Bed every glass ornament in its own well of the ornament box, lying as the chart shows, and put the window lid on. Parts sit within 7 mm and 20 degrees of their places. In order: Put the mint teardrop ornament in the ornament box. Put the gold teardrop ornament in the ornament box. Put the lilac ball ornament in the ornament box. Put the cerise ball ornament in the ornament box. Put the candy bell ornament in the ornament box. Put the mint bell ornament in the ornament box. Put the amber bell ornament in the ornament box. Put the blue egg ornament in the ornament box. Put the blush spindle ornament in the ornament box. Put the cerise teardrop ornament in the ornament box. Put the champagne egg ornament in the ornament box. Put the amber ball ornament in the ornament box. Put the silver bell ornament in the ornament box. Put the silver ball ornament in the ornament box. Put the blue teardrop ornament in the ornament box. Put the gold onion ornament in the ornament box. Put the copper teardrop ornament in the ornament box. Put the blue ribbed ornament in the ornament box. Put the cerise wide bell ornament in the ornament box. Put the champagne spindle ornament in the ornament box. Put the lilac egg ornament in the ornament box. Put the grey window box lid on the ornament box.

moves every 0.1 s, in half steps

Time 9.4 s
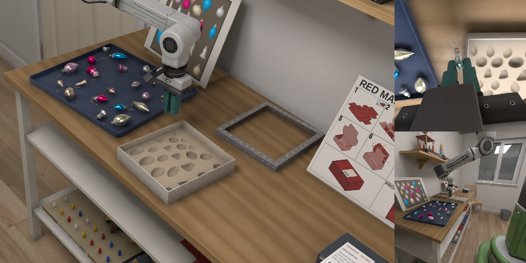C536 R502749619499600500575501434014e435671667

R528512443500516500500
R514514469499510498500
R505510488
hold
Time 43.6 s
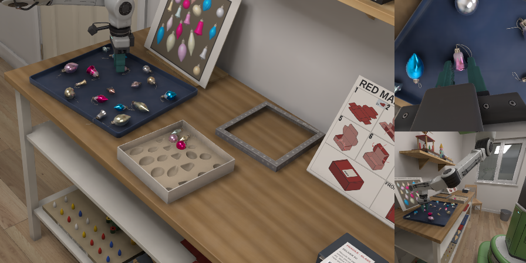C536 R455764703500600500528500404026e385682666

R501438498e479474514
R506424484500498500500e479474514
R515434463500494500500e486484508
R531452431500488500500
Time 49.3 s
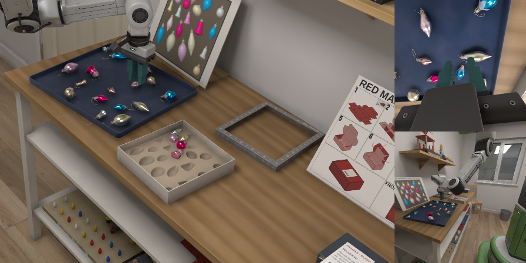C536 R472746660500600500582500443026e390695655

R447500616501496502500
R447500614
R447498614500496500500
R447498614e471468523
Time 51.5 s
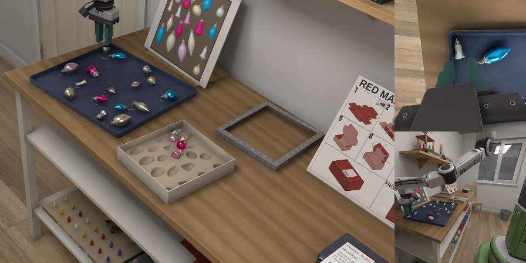C536 R439756732500600500587500451026e387677670

R503500497500464500500
R505500496500454500500
R507502494500448500500
R505502495498446501500
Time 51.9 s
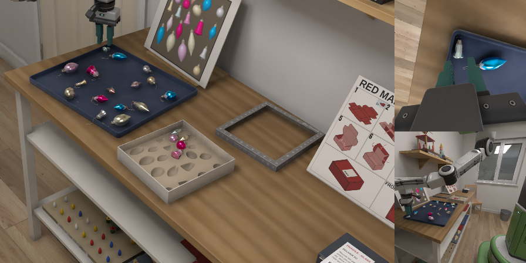C536 R440756731500600500598500480026e388678669

R503500495500446500500e502502499
R505500495500448500500
R505500495500450500500
R505502495500454500500
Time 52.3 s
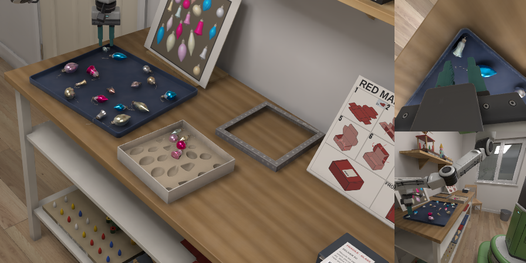C536 R441756730500600500598500518026e389679669

R501502498500466500500
R502502499500480500500
R502512499500490500500
R499524498
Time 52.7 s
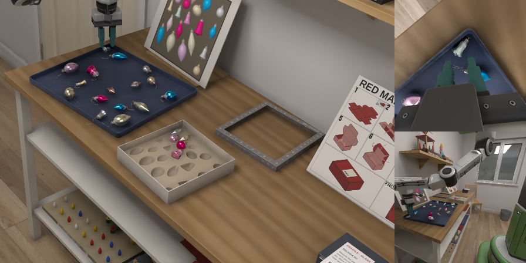C536 R442758730500600500594500535026e390680668

R499532498
R500534500
R500528500
R500520500
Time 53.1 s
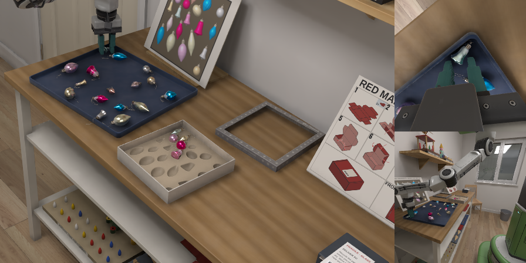C536 R442764730500600500594500535026e392682667

R506510498
R512502499
R516498498
R516498498
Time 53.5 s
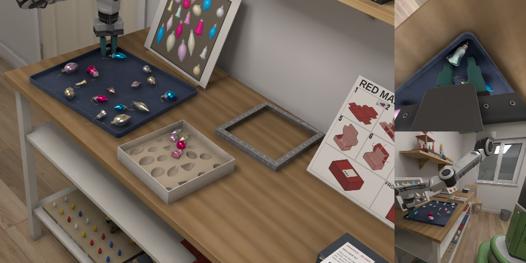C536 R444766730500600500594500535026e394682667

R516500498
R514498498
R506498498
R499496498
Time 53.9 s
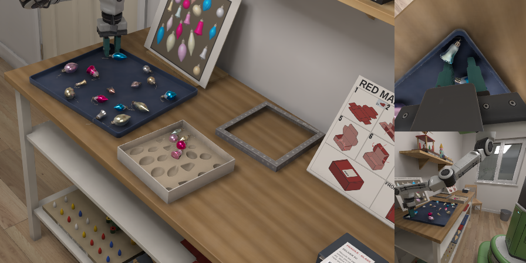C536 R446765729500600500594500535026e396682668

R497486497
R498472499
R498456501500504500500
R498450501500510500500e476484511
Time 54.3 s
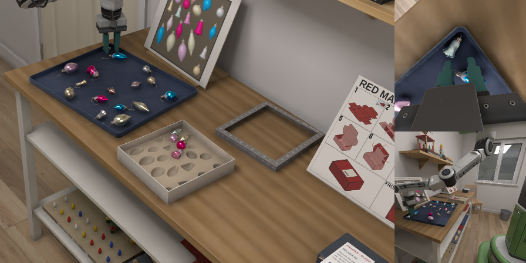C536 R446760729500600500594500534026e393681668

R493464504500524500500
R489484505500538500507
R487496506500548500500
R487500506500550500500
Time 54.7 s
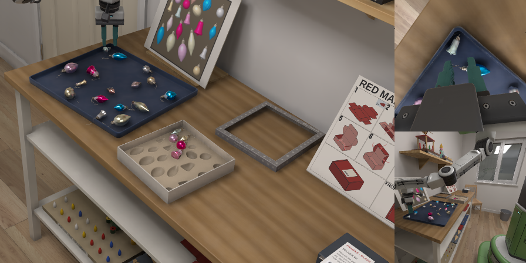C536 R444755730500600500599500510026e390679669

R489500505500540500500
R493500504500526500500
R497500503500512500500
R498500501500504500497
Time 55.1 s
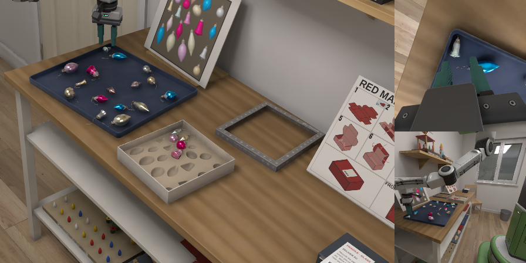C536 R442756731500600500599500489033e389678670

R500498500
hold
hold
hold
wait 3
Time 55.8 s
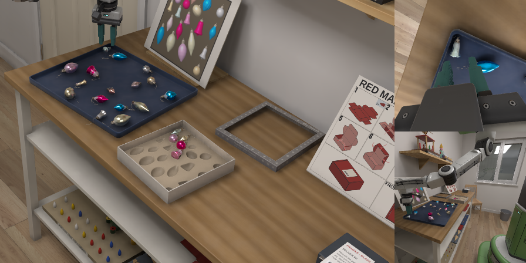C536 R442756731500600500599500489030e389678670

R499500498500488500504
R501502498500476500500
R501504498500466500500
R501504496500460500500
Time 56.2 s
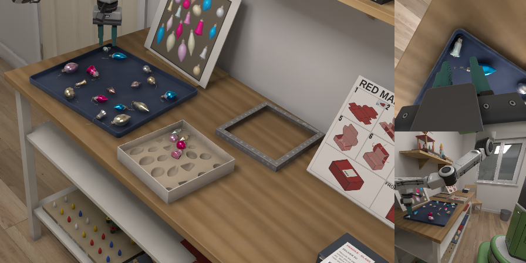C536 R442756731500600500600500508034e389679669

R501504496500466500500
R501504498500478500500
R501512498500488500500
R499524498
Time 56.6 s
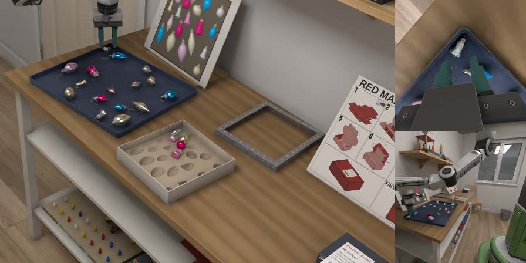C536 R443758730500600500597500523034e390680668

R500532500e513500503
R500534500
R500528500
R502520499
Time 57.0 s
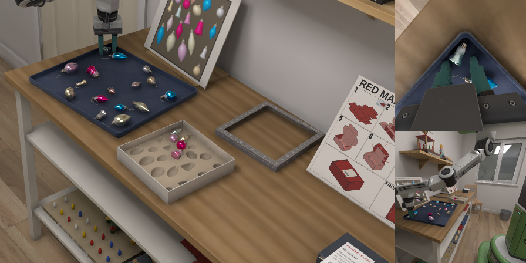C536 R443765730500600500597500522034e393681668

R506508498
R511502495
R515500494
R515500496
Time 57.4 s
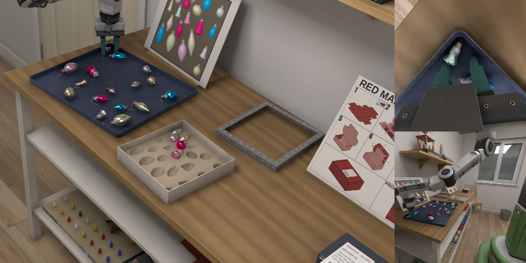C536 R445766729500600500597500522034e394681668

R515498496
R513498496
hold
R499498498
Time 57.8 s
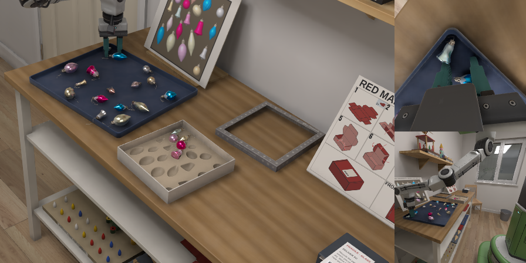C536 R447765729500600500597500522034e396681668

R498486499
R498472499
R498460501
R498456501498504501500
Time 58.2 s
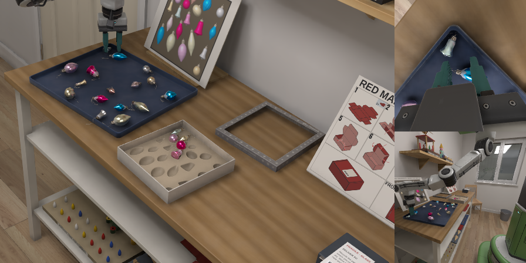C536 R447759729500600500598500522034e393681668

R495466504498514501500
R490480507500524500497
R486492510500532500500
R485496513500534500500
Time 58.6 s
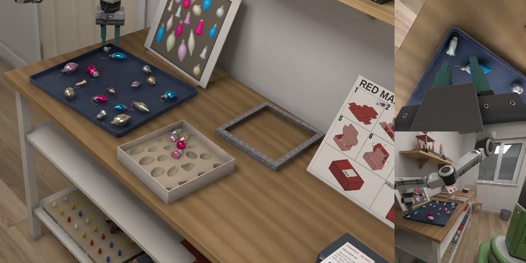C536 R444756730500600500600500504031e391679669

R488498510500526500496
R491500507500516500500
R497500503500508500500
hold
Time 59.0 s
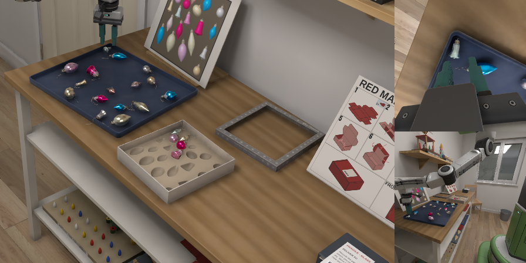C536 R443756731500600500600500493030e391678670

hold
R499498498502506506497
R498496494502516516500e510486512
R500494492506528528500
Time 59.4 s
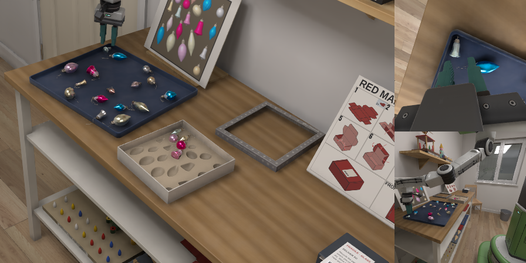C536 R443755731493600501599508485027e392677671

R501492489508538537500
R502492491511540539500
R500492494509536533500
R501492496508524523500
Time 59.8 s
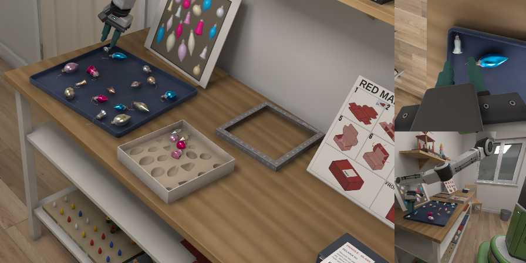C536 R443754729470595513586533462027e397673674

R501496498506514515500
R499498498502508508500
hold
hold
hold
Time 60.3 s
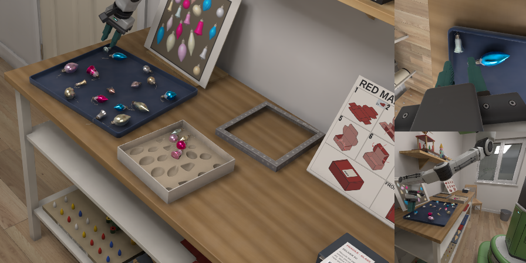C536 R443753729466593517583538458027e398673674

R499502498498488494503
R498504499497478488500
R496506499493466481500
R496508499493456475500e486506495
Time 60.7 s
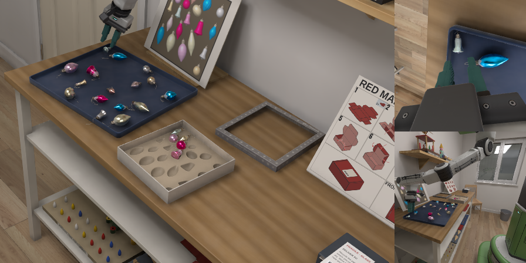C536 R443754729472595510590530470027e397674673

R496508501494452472500
R497506503496452472497
R497506503499452473500
R497506503501456475500
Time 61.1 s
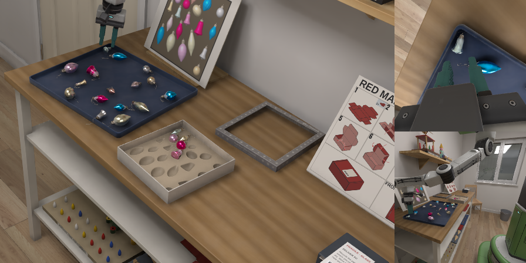C536 R442756729490599500599510503030e393677671

R497504505503468481496
R499504502503480487500
R500514500500490494500
R499526498
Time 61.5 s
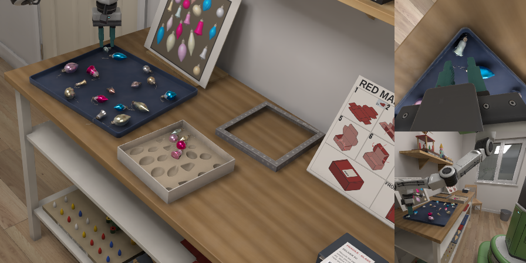C536 R442758730500600500598500520026e389680668

R500532500
R500532500
R500528500
R500520500
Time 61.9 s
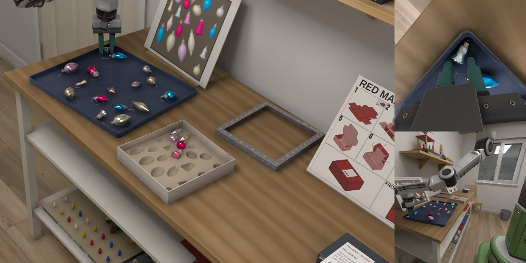C536 R442764730500600500598500520026e392682668

R508510498
R513502494
R517500493
R515498496
